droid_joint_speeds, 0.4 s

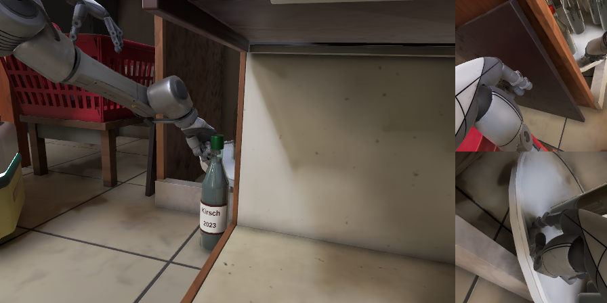R joints 33 9 -40 46 7 -32 5, 726 -149 10, 17 -28 -94, 82 57 -2, 0, tips 27 85 102, 34 132 125, 5 44 71, -11 41 63. L joints 11 -6 -31 131 -21 -110 21, 477 95 331, 0 0 -100, -100 0 0, 104, tips 9 10 133, 25 -112 135, 7 -113 135, -11 -113 131. Torso joints 292. Camera 395 -859 250, 47 85 -24, 88 -47 4

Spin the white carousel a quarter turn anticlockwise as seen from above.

[0.15, 0.05, 0.10, -0.11, 0.10, -0.55, 0.03, 1.00, 0.000, 0.000, 0.000, -0.003, -0.016, 0.002, 0.000, 0.000, 0.000, 0.000, 0.000, 0.000, 0.00, 0.00, 0.00, -0.01, 0.00, 0.00, 0.00, 0.00, 0.000, 0.000, 0.000, 0.000, 0.000, 0.000, 0.000, 0.000, 0.000, 0.000, 0.000, 0.000, -0.001]
